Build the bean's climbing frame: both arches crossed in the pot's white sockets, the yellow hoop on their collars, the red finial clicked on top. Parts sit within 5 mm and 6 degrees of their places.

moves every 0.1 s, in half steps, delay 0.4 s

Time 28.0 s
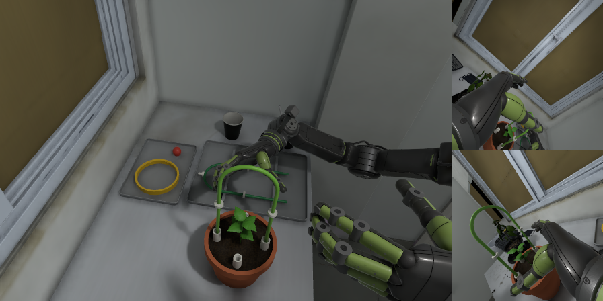C543 R520641368505525403402482490096t515472614i521621614m504622615r487623611l471619590e611668418 L541570306460511591592505539096t515512623i521394624m504394625r487393622l472396602e592614213

R509500535525478517500
R510498537524478520500
R511502535524478520500
R512508532525478517500
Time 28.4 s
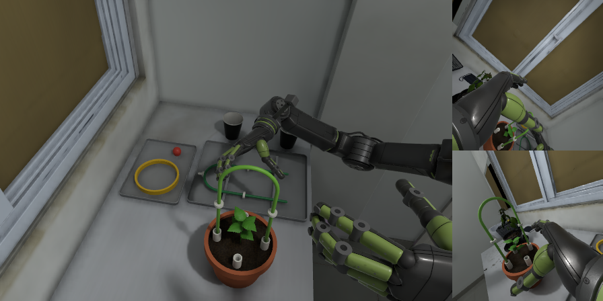C543 R522642376514541410408473473096t515472614i521621614m504622615r487623611l471619590e605662421 L541570306460511591592505539096t515512623i521394624m504394625r487393622l472396602e592614213

R511516530525480517500
R513524529524480520500
R514530527526478519500
R513532525525478517500
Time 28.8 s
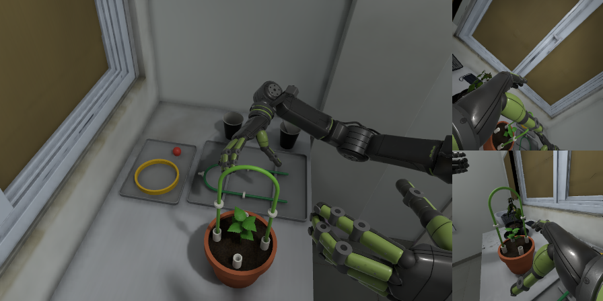C543 R525644385521559422418467452096t515472614i521621614m504622615r487623611l471619590e600654423 L541570306460511591592505539096t515512623i521394624m504394625r487393622l472396602e592614213

R513534525525480517500
R513538525526478519500
R513536525526478519500
R513534525523480518500
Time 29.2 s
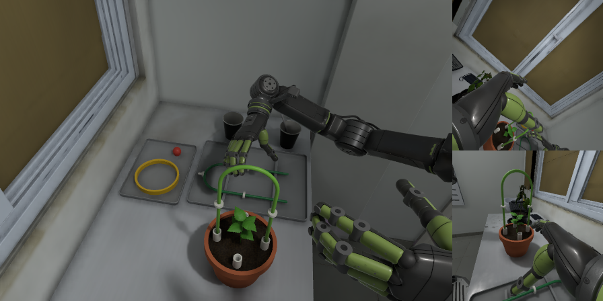C543 R527651393523578442434468432096t515472614i521621614m504622615r487623611l471619590e598650424 L542570306460511591592505539096t515512623i521394624m504394625r487393622l472396602e592614213

R515536524523480518500
R515538524526478519500
R515538524526478519500
R515536524526478519500
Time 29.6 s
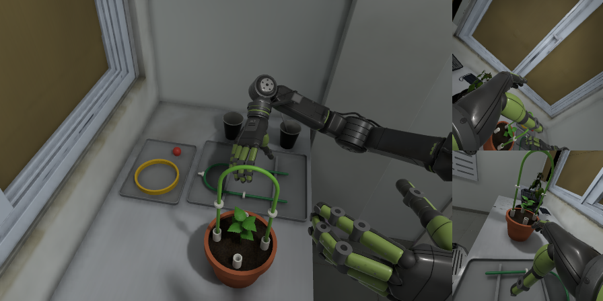C543 R530660400519590461451475417096t515472614i521621614m504622615r487623611l471619590e598648425 L542570306460511591592505539096t515512623i521394624m504394625r487393622l472396602e592614213

R515536524525480517500
R514532522522482514500
R513526519516484512500
R507516512511490510500
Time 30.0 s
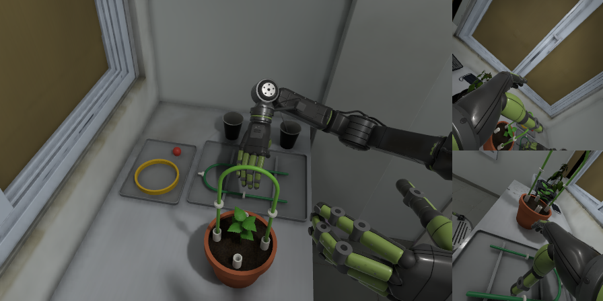C543 R532670406510598482468486406096t515472614i521621614m504622615r487623611l471619590e601648427 L542570306460511591592505539096t515512623i521394624m504394625r487393622l472396602e592614213

R504508505507494506500
R503502501
hold
hold
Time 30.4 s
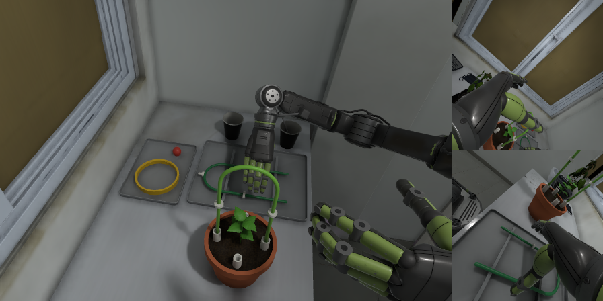C543 R534677412501600497482498402096t515472614i521621614m504622615r487623611l471619590e605648430 L542570306460511591592505539096t515512623i521394624m504394625r487393622l472396602e592614213

R504496498501500502500
hold
hold
hold
R501514502
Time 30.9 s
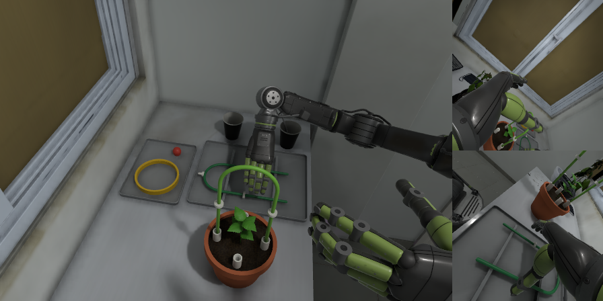C543 R534678413500600499484499401096t515472614i521621614m504622615r487623611l471619590e606648430 L541570306460511591592505539096t515512623i521394624m504394625r487393622l472396602e592614213

R501532502
R503546501499502498500
R503548501
R502538499
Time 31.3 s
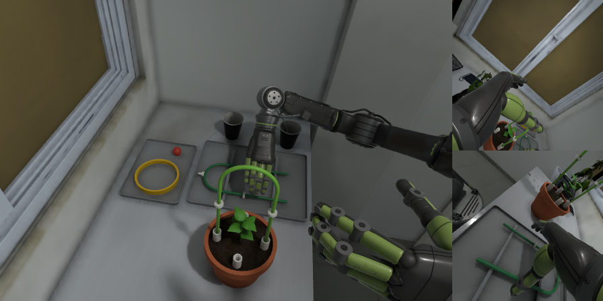C543 R535678413499600500484500401096t515472614i521621614m504622615r487623611l471619590e606648431 L542570306460511591592505539096t515512623i521394624m504394625r487393622l472396602e592614213

R502522499
R504510498
hold
hold
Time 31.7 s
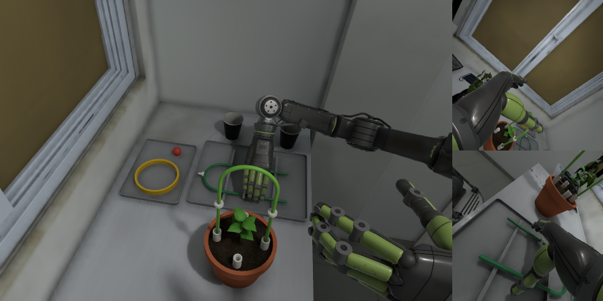C543 R535687413500600499483499401096t515472614i521621614m504622615r487623611l471619590e607651429 L542570306460511591592505539096t515512623i521394624m504394625r487393622l472396602e592614213

hold
hold
Rt493503502i501497503m500497503r499497503
Rt494510506i502492504m499492503r499492504
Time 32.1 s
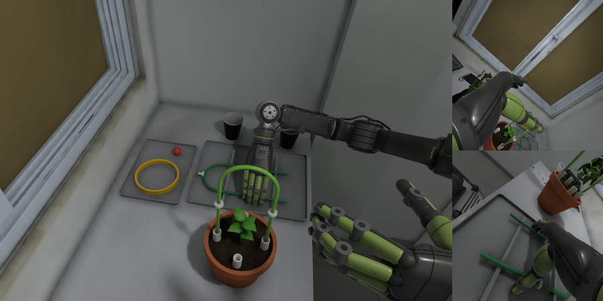C543 R535691413500600499483499401096t515472614i521621614m504622615r487623611l471619590e608652429 L542570306460511591592505539096t515512623i521394624m504394625r487393622l472396602e592614213

Rt494513507i502492504m499492503r497492504
Rt494514505i502492503m499492502r498492503
Rt492523505i501492503m499494502r499491503
Rt492523505i502491503m500494502r499491503
Rt495523505m500494502
Rt495522504i502491503
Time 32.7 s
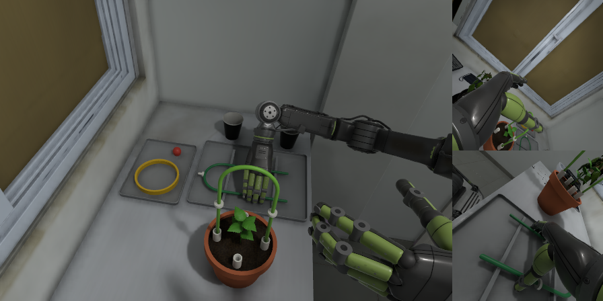C543 R535691413500600499483499401096t508480619i523615618m503615618r486616615l471619590e608652429 L542570306460511591592505539096t515512623i521394624m504394625r487393622l472396602e592614213

Rm499495502r499493502
Rt498522505
Rt500516505r499491503
hold
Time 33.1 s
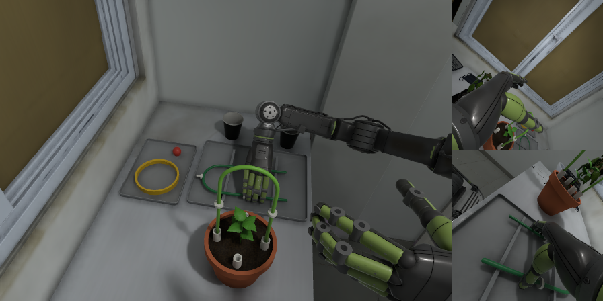C543 R535691413500600499483499401096t501484619i524613618m503612620r485615616l471619590e608652429 L542570306460511591592505539096t515512623i521394624m504394625r487393622l472396602e592614213

R502496499
R502490499501500502500
R502482499502498504500
R504468494501498506500
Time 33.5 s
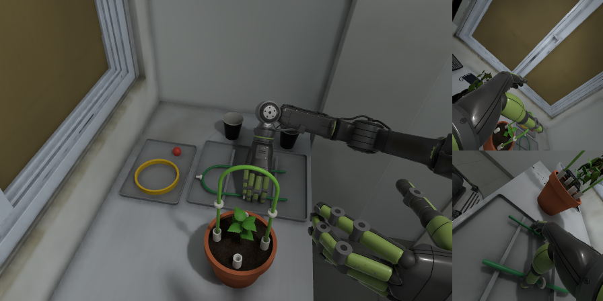C543 R535691413500600499483499401096t498484618i525613618m503612620r485616615l471619590e608652429 L542570306460511591592505539096t515512623i521394624m504394625r487393622l472396602e592614213

R506454489499498513500
R511444480498498521500
R514440472499496527500
R515438465497494532500
